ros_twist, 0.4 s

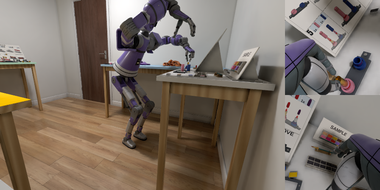R 562 -204 1076, 0 0 -100, 100 0 0, 96, tips 15 -12 123, 21 106 124, 4 106 125, -13 107 122. L 415 341 934, 0 0 -100, -95 31 0, 5, tips 15 -32 124, 16 -60 126, 6 -43 74, -10 -41 66. Base. Camera 910 -1029 929, -60 76 -26, 78 62 2

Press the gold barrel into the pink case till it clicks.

right_twist: {linear: {x: 0.000, y: 0.000, z: 0.000}, angular: {x: 0.00, y: 0.00, z: 0.00}}
right_gripper: {position: 0.096}
right_thumb: {thumb_x: 0.000, thumb_y: 0.000, thumb_z: 0.000}
right_index: {index_x: 0.000, index_y: 0.000, index_z: 0.000}
right_middle: {middle_x: 0.000, middle_y: 0.000, middle_z: 0.000}
right_ring: {ring_x: 0.000, ring_y: 0.000, ring_z: 0.000}
left_twist: {linear: {x: 0.000, y: 0.000, z: 0.000}, angular: {x: 0.00, y: 0.00, z: 0.00}}
left_gripper: {position: 0.000}
left_thumb: {thumb_x: 0.000, thumb_y: -0.007, thumb_z: 0.000}
left_index: {index_x: 0.003, index_y: 0.015, index_z: 0.000}
left_middle: {middle_x: 0.000, middle_y: 0.000, middle_z: 0.000}
left_ring: {ring_x: 0.000, ring_y: 0.000, ring_z: 0.000}
cmd_vel: {linear: {x: 0.000, y: 0.000}, angular: {z: 0.000}}
